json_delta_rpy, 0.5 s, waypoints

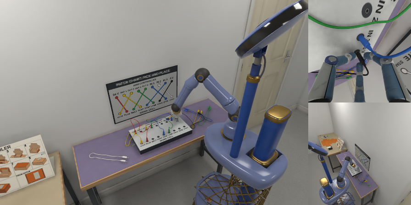R 536 100 75, 43 -40 -81, 71 -41 58, 24, tips 0 -20 146, 17 10 147, -17 10 146. Base. Camera -480 987 1157, 69 -45 -57, -58 -81 -6

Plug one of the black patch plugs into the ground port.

{"arm": {"position": {"x": 6.2, "y": -1.5, "z": 13.0}, "rotation": {"roll": 17.5, "pitch": 14.5, "yaw": -21.0}, "thumb": {"thumb_x": 0.0, "thumb_y": 0.5, "thumb_z": -0.1}, "index": {"index_x": 0.6, "index_y": 0.2, "index_z": -0.5}, "middle": {"middle_x": 0.0, "middle_y": 0.4, "middle_z": 0.0}}, "base": {"forward": 0.1, "left": 0.0, "turn_left": 0.0}}
